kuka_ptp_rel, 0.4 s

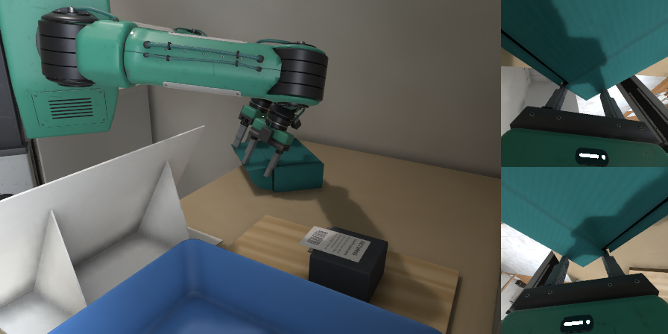R joints 85 28 -106 95 107 -80 25, 494 -90 79, -41 4 -91, 56 -78 -29, 64. L joints 79 27 -97 90 100 -92 12, 520 106 79, -41 6 -91, -72 -63 28, 65. Torso joints 644. Base. Camera 105 -1077 511, 32 87 -38, 94 -35 0

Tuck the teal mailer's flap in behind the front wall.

R: PTP_REL {A1 1.36, A2 0.87, A3 -1.71, A4 5.68, A5 -9.16, A6 4.58, A7 6.29}
R: GRIP(64.1)
L: PTP_REL {A1 0.33, A2 2.19, A3 -0.64, A4 6.17, A5 -7.83, A6 5.39, A7 4.19}
L: GRIP(64.0)
